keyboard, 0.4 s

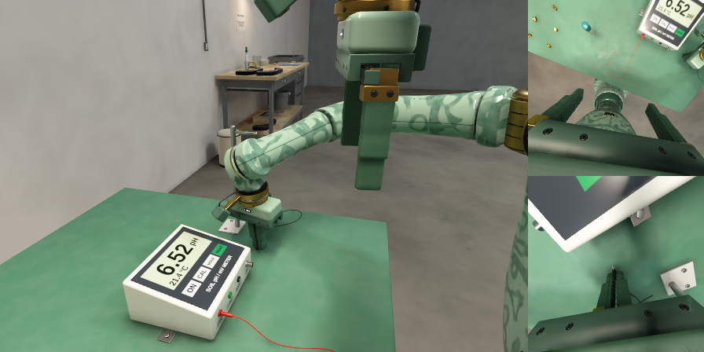R -14 433 638, 10 99 13, -83 1 55, 5. L 92 106 311, 0 100 0, 12 0 99, 110. Camera 448, 0 39 92, 100 1 0

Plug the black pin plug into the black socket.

R> d6 r30 s25 x4
